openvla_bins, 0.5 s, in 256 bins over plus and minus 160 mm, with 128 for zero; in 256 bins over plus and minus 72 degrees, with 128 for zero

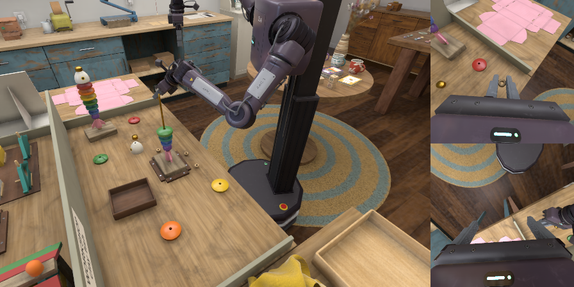R -173 -503 1161, -1 79 62, 12 61 -78, 110. L -276 -227 1124, -66 39 64, 37 -57 73, 16. Camera 626, 0 -79 -61

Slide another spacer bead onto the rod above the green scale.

128 128 128 128 128 128 255 150 131 34 128 125 125 30
